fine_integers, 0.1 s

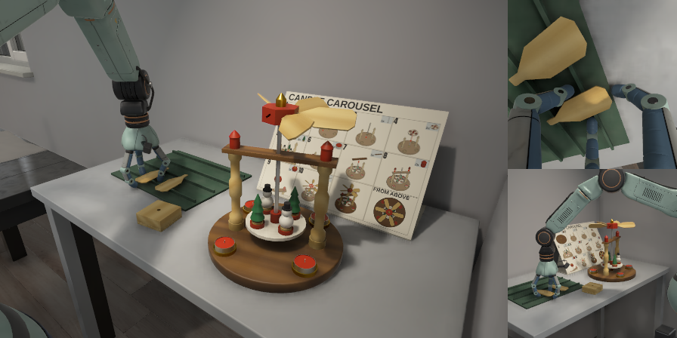R 490 331 20, 1 0 -100, -54 84 0, 62, tips 0 -39 146, 34 20 147, -34 19 146. Base. Camera -17 -358 399, 77 50 -40, 55 -84 1
49029,33135,2026,-8855,30049,-5,6219,0,-3875,14641,3432,1983,14662,-3391,1907,14607,0,0,0

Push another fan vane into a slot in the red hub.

48946,33069,2177,-8905,30093,-88,6230,0,-3908,14645,3508,1968,14659,-3341,1993,14654,4,0,0
